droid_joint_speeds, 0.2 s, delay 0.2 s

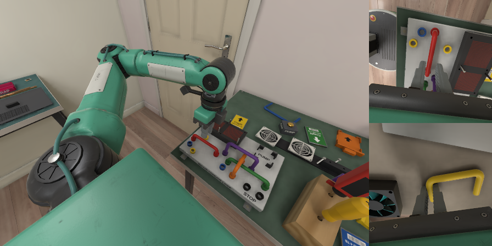R joints 84 84 -88 116 -89 102 14, 409 -484 15, -24 -9 -97, 32 -95 0, 10. L joints 99 55 -84 134 103 -96 -9, 395 209 112, -1 0 -100, 100 2 -1, 19. Torso joints 483. Base. Camera 113 54 476, 51 48 -71, 68 -73 0

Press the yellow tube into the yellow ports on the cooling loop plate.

[0.22, -0.01, 0.27, -0.02, 0.27, 0.43, -0.03, 1.00, 0.00, 0.00, 0.00, -0.01, 0.00, 0.00, 0.00, 0.83, 0.000, 0.000, 0.000, 0.00]
